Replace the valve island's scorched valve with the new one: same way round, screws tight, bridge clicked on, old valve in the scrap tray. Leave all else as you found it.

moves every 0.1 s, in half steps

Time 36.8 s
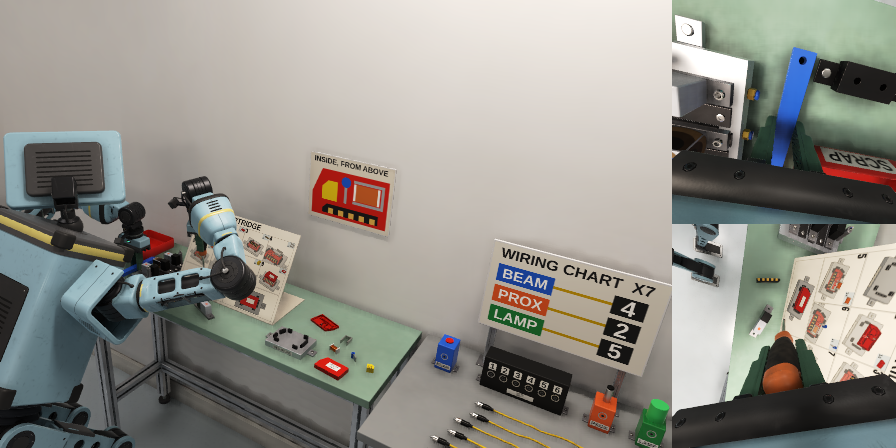C523 R403684621496596528509472596030e442669546 L327740682500600501414500550023e252680698

R431500578488522505500e480446609 L500426502500502498500
R427500582486524503500e469446612 L498404504500506500500
R427498584486524503500e459450614 L485400509500526500500
R427500586486524503500e449458613 L471412518500548500506
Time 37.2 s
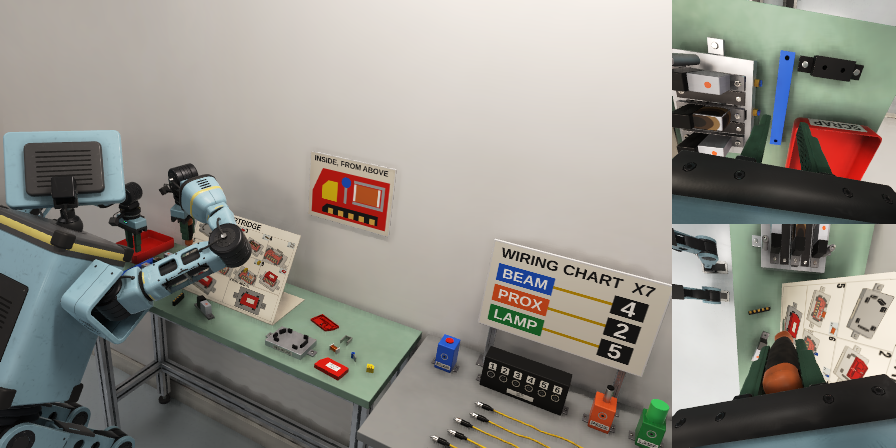C523 R388684639498598517526484595030e436658571 L325720684500600501421500562039e250672697

R425500586488524501500e439462609 L458440528500566500500
R425500586488524501500e432468604 L452474531500578500500
R427498586486524501500e422472600 L450492531500584500500
R429500582486522501500 L452496531500584500500
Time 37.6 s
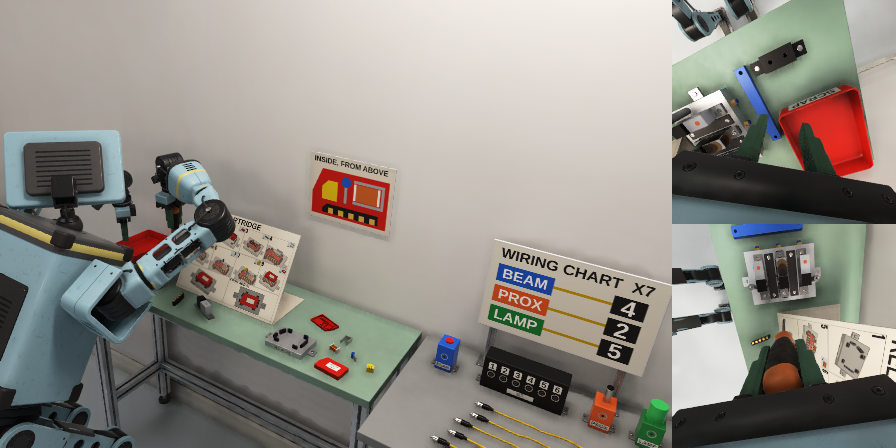C523 R371684658499600506543495590030e421651594 L315714690501600500468500595040e240672696

R438508570490520499500 L452496531500584500500
R455518553492516500500 L452496529502582500500e458516494
R476526529496510500500 L452496529502580500500e458512492
R493530510 L456496527502576502500e462512492
